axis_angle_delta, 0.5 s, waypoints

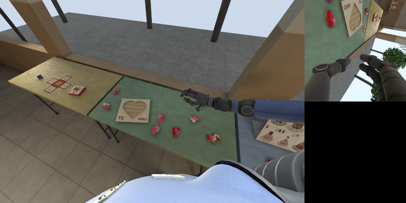R 632 -349 275, 74 48 -46, 25 44 86, 24, tips 0 -24 177, 15 22 178, -15 22 178. Base. Head -10 50. Camera 130 -22 880, 63 -10 -77, -17 -99 -1

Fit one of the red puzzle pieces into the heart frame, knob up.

position: -2.5 -6.4 -7.2; rotation: 0.69 0.62 -0.37 41.1; gripper: 2.4; thumb: 0.0 0.0 0.0; index: 0.0 0.0 0.0; middle: 0.0 0.0 0.0
base: 0.0 0.0 0.0
